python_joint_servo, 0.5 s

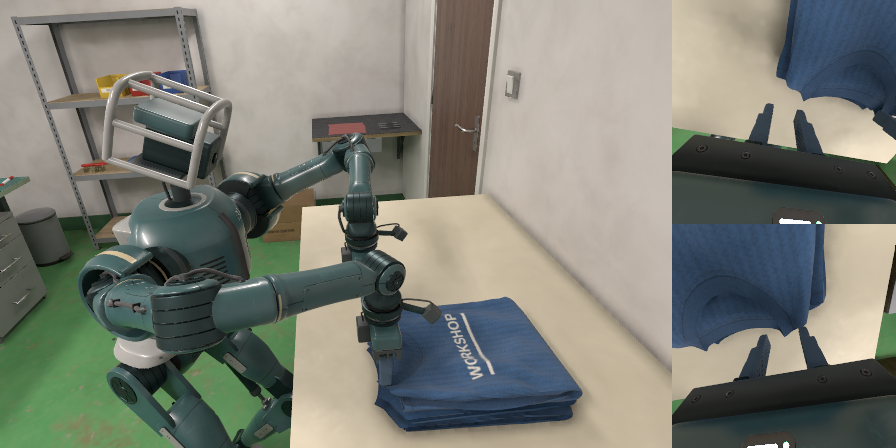R joints 114 24 -114 85 -67 79 -149, 510 -111 888, 1 0 -100, 39 -92 0, 41. L joints 116 23 -103 100 -68 84 -85, 424 57 923, 1 2 -100, 38 -92 -1, 30. Torso joints 258. Base. Camera 654 -660 1467, -33 83 -44, 94 35 -6
right.servo_j([1.990, 0.422, -1.990, 1.481, -1.170, 1.379, -2.606])
right.gripper.move(0.041)
left.servo_j([2.022, 0.407, -1.804, 1.746, -1.187, 1.474, -1.478])
left.gripper.move(0.030)
torso.move(0.258)
base.move(0.000, 0.000, 0.000)

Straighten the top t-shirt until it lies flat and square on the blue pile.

right.servo_j([1.964, 0.428, -2.001, 1.508, -1.197, 1.345, -2.585])
